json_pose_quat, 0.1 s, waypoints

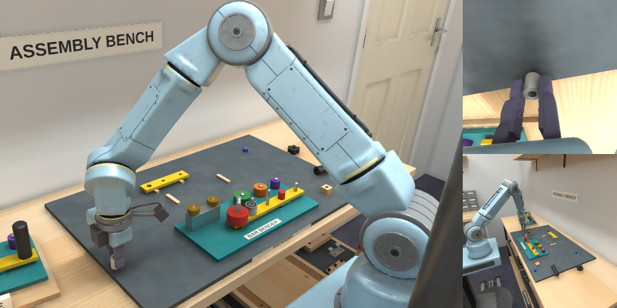R 470 286 39, 0 0 -100, -100 1 0, 16. Base. Camera -161 614 622, 64 -63 -44, -68 -73 5
{"arm": {"position": [0.470, 0.286, 0.039], "rotation": [0.001, 0.703, -0.711, 0.000], "gripper": 0.016}, "base": [0.000, 0.000, 0.000]}

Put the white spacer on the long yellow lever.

{"arm": {"position": [0.463, 0.265, 0.069], "rotation": [-0.001, 0.707, -0.707, 0.003], "gripper": 0.008}}
